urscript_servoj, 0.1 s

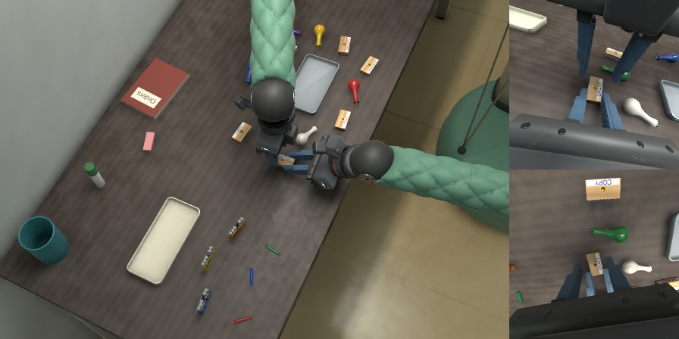R joints -19 114 6 108 107 -70 -70, 641 -616 829, 0 0 -100, -100 1 0, 42. L joints 85 -12 -95 77 -93 28 -2, 642 -580 799, 0 -84 -54, -100 0 0, 24. Torso joints 463. Camera 1246 -332 2022, -40 -23 -88, -37 93 -8
servoj([-0.3317, 1.9838, 0.0961, 1.8838, 1.8734, -1.2153, -1.2164]) # right
rq_move(158) # right
servoj([1.4835, -0.2031, -1.6538, 1.3471, -1.6205, 0.4847, -0.0335]) # left
rq_move(199) # left
set_torso([0.463])

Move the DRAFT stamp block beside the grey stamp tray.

servoj([-0.3649, 1.9771, 0.0979, 1.8862, 1.8522, -1.1846, -1.2053]) # right
servoj([1.4850, -0.2041, -1.6546, 1.3466, -1.6217, 0.4865, -0.0308]) # left
rq_move(252) # left
